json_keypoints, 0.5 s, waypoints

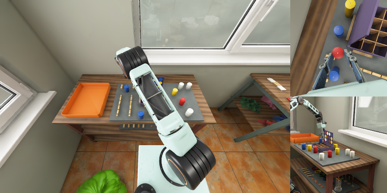R 642 221 115, 17 -26 -95, -85 -53 0, 43. Base. Head 0 52. Camera -4 135 736, 62 0 -78, 0 -100 0
{"arm": {"points": [621.5, 252.7, 228.7, 668.4, 237.6, 114.8, 615.3, 204.3, 114.6]}, "base": [0.0, 0.0, 0.000], "head": [0.000, 0.900]}

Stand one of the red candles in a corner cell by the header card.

{"arm": {"points": [552.1, 222.8, 268.8, 598.4, 233.8, 154.8, 574.0, 180.1, 154.9]}, "base": [-0.1, 0.0, 0.000]}
